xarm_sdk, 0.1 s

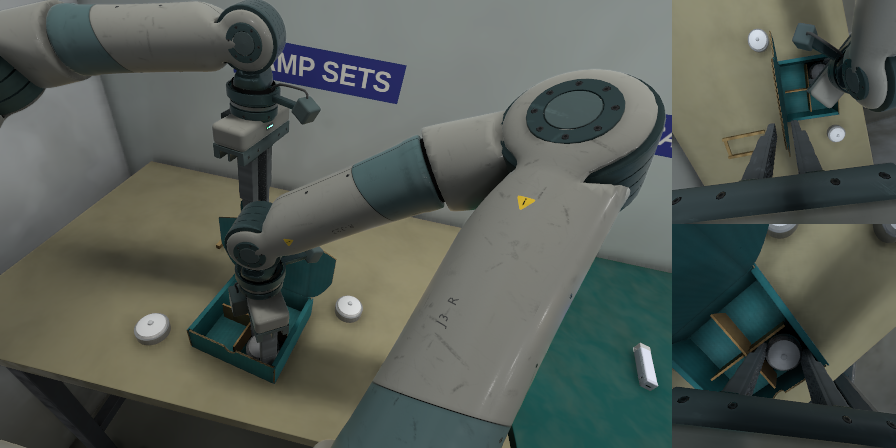R 386 -117 33, -1 -1 -100, -83 -56 1, 56. L 513 -63 235, 0 1 -100, -98 18 0, 24. Camera 85 -230 585, 77 5 -63, 17 -98 13
right.set_servo_cartesian([386.3, -117.0, 33.3, 179.2, -0.1, -55.8])
right.set_gripper_position(373)
left.set_servo_cartesian([512.7, -62.8, 234.6, -179.8, 0.3, -100.6])
left.set_gripper_position(160)

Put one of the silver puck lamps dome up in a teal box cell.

right.set_servo_cartesian([385.6, -116.8, 25.2, 180.0, 0.1, -55.8])
right.set_gripper_position(362)
left.set_servo_cartesian([511.7, -69.2, 234.9, -179.8, 0.1, -100.7])
